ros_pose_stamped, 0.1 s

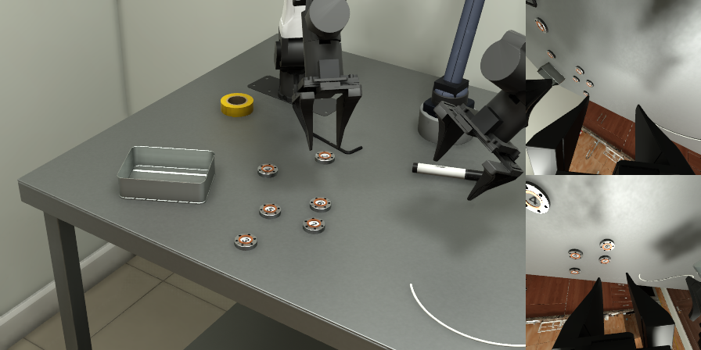R 316 -39 102, 38 41 -83, -73 68 0, 40. L 262 163 98, 45 -45 -77, 21 89 -40, 75. Camera 1264 657 771, -64 -56 -53, -65 76 0
right_pose: {position: {x: 0.3157, y: -0.0387, z: 0.1021}, orientation: {x: -0.380, y: 0.877, z: 0.118, w: 0.269}}
right_gripper: {position: 0.0402}
left_pose: {position: {x: 0.2624, y: 0.1629, z: 0.0985}, orientation: {x: 0.050, y: 0.939, z: -0.228, w: 0.251}}
left_gripper: {position: 0.0750}

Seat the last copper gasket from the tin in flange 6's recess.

right_pose: {position: {x: 0.3048, y: -0.0500, z: 0.1121}, orientation: {x: -0.382, y: 0.884, z: 0.108, w: 0.245}}
left_pose: {position: {x: 0.2622, y: 0.1627, z: 0.0984}, orientation: {x: 0.050, y: 0.939, z: -0.228, w: 0.251}}
